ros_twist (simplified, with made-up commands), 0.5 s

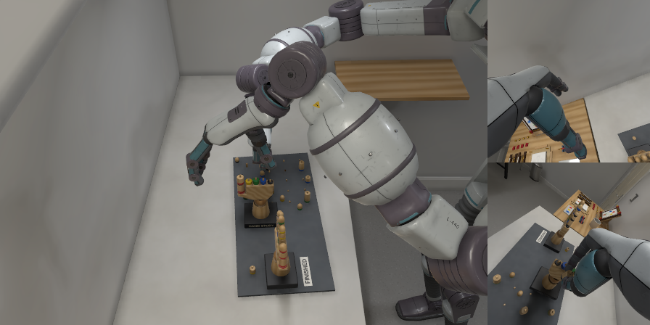R 698 -157 224, 2 0 -100, 17 99 1, 2, tips 21 42 153, 25 74 155, 9 55 79. L 804 204 570, 0 0 -100, -100 0 0, 119, tips 22 14 152, 30 -130 154, 6 -130 154. Base. Camera 841 861 1215, -6 -72 -69, -99 14 -5

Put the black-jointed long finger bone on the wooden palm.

right_twist: {linear: {x: -0.028, y: 0.076, z: -0.005}, angular: {x: 0.01, y: 0.00, z: 0.01}}
right_gripper: {position: 0.000}
right_thumb: {thumb_x: 0.000, thumb_y: 0.000, thumb_z: 0.000}
right_index: {index_x: 0.000, index_y: 0.000, index_z: 0.000}
right_middle: {middle_x: 0.000, middle_y: 0.000, middle_z: 0.000}
left_twist: {linear: {x: 0.000, y: 0.000, z: 0.000}, angular: {x: 0.00, y: 0.00, z: 0.00}}
left_gripper: {position: 0.119}
left_thumb: {thumb_x: 0.000, thumb_y: 0.000, thumb_z: 0.000}
left_index: {index_x: 0.000, index_y: 0.000, index_z: 0.000}
left_middle: {middle_x: 0.000, middle_y: 0.000, middle_z: 0.000}
cmd_vel: {linear: {x: 0.000, y: 0.000}, angular: {z: 0.000}}
